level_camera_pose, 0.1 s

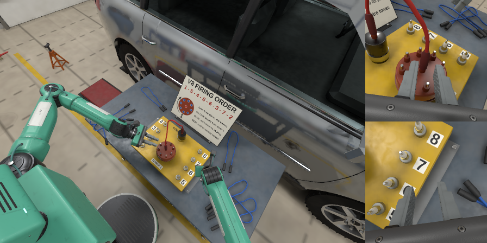R 160 866 248, 1 91 42, 100 0 -4, 32. L -101 836 379, 87 46 -16, -19 1 -98, 22. Base. Camera 1023, 5 85 53, 100 -6 0
R540717312501591542600500496032 L475709345587546484481501402022 B500500500

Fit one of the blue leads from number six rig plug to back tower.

R545720299506596527597501475032
